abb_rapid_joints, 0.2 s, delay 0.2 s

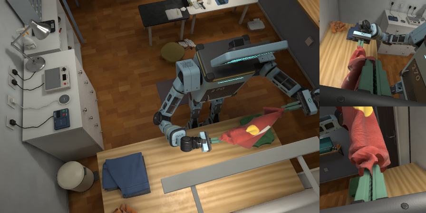R joints 35 38 -9 110 117 -70 -50, 424 -163 1182, 10 99 -8, 99 -10 1, 2. L joints 98 22 -25 81 116 -101 -20, 411 100 1456, -13 -87 -48, -99 14 1, 2. Torso joints 516. Base. Camera 705 -596 2414, -42 10 -90, 24 97 -1
T_ROB_R: MoveAbsJ [35.3,37.9,-8.9,109.7,116.7,-69.8,-49.7], vmax, fine, tool0;
T_ROB_R: g_MoveTo 2.4;
T_ROB_L: MoveAbsJ [97.9,22.2,-24.6,80.7,115.5,-101.2,-20.3], vmax, fine, tool0;
T_ROB_L: g_MoveTo 2.5;
Set_torso [515.8];
Set_base [0.0,0.0,0.0];

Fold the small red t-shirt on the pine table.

T_ROB_R: MoveAbsJ [49.9,44.1,-14.1,107.7,114.4,-77.9,-39.2], vmax, fine, tool0;
T_ROB_R: g_MoveTo 0.0;
T_ROB_L: MoveAbsJ [94.4,27.6,-24.7,84.3,113.1,-102.6,-20.1], vmax, fine, tool0;
T_ROB_L: g_MoveTo 0.0;
Set_base [0.1,-0.1,0.0];
